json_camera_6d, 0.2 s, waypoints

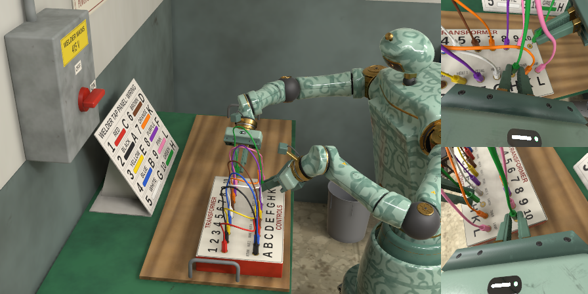R 53 64 1732, -19 95 -27, -97 -13 22, 14. L 129 111 1646, -70 37 61, 46 -43 78, 14. Base. Camera 993, 1 -88 -48
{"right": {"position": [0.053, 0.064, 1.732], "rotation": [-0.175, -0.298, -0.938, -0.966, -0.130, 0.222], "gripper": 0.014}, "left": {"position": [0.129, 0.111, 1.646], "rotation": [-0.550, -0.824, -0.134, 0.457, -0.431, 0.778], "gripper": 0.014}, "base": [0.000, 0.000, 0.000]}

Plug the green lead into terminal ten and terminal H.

{"right": {"position": [0.051, 0.069, 1.733], "rotation": [-0.175, -0.299, -0.938, -0.966, -0.130, 0.222], "gripper": 0.000}, "left": {"position": [0.129, 0.115, 1.648], "rotation": [-0.550, -0.825, -0.134, 0.457, -0.431, 0.778], "gripper": 0.000}, "base": [0.000, 0.000, 0.000]}
